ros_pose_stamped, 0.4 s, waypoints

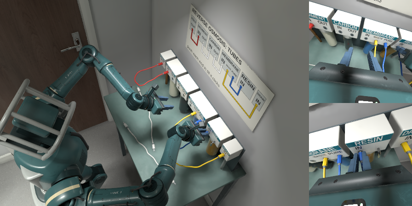R 682 -148 213, 79 2 -61, 2 -100 -1, 12. L 586 48 264, 82 2 -57, 3 -100 0, 45. Base. Camera 192 -608 1339, 25 52 -82, 90 -43 0
right_pose: {position: {x: 0.6817, y: -0.1479, z: 0.2133}, orientation: {x: -0.897, y: -0.008, z: -0.443, w: 0.007}}
right_gripper: {position: 0.0119}
left_pose: {position: {x: 0.5858, y: 0.0481, z: 0.2635}, orientation: {x: -0.885, y: -0.012, z: -0.466, w: 0.005}}
left_gripper: {position: 0.0446}
base: {forward: 0.0000, left: 0.0000, turn_left: 0.000}

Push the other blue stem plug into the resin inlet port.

right_pose: {position: {x: 0.6978, y: -0.1482, z: 0.2132}, orientation: {x: -0.894, y: -0.009, z: -0.449, w: 0.008}}
right_gripper: {position: 0.0000}
left_pose: {position: {x: 0.5880, y: 0.0481, z: 0.2625}, orientation: {x: -0.885, y: -0.012, z: -0.465, w: 0.004}}
base: {forward: 0.0002, left: 0.0000, turn_left: 0.000}
